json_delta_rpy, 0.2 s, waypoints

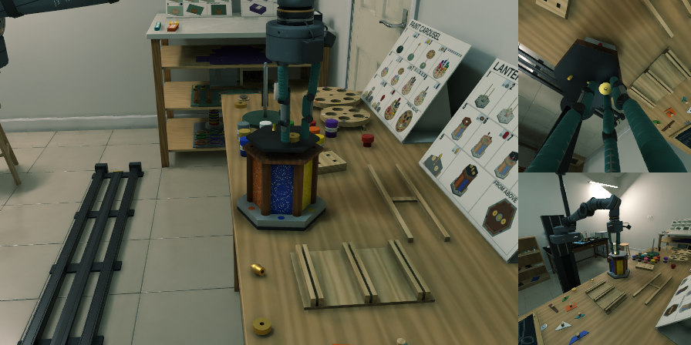R 718 134 1011, 1 0 -100, 99 -16 1, 32. Base. Camera 569 -766 1360, 9 90 -43, 100 -10 0

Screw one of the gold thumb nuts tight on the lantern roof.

{"arm": {"position": {"x": 1.9, "y": -1.2, "z": 0.0}, "rotation": {"roll": 0.0, "pitch": 0.0, "yaw": 28.0}}, "base": {"forward": 0.0, "left": 0.1, "turn_left": 0.0}}
